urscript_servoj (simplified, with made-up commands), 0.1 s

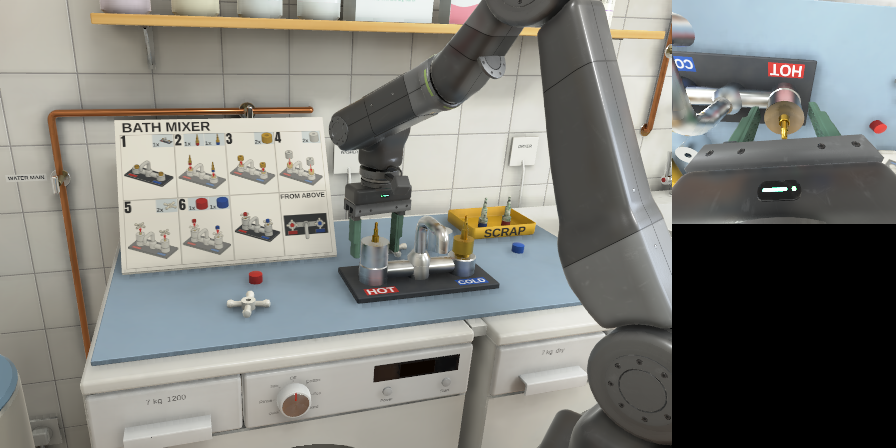R joints 14 35 83 0 62 16, 533 -182 86, 0 0 -100, 50 87 0, 69. Torso joints 410. Base. Camera 71 589 471, 54 -76 -36, -81 -59 3
servoj([0.2383, 0.6114, 1.4418, 0.0000, 1.0893, 0.2854])
rq_move(94)
set_torso([0.410])
set_base([0.000, 0.000, 0.0000])

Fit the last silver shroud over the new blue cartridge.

servoj([0.2374, 0.5742, 1.4134, 0.0003, 1.1543, 0.2861])
set_base([0.000, 0.000, 0.0001])
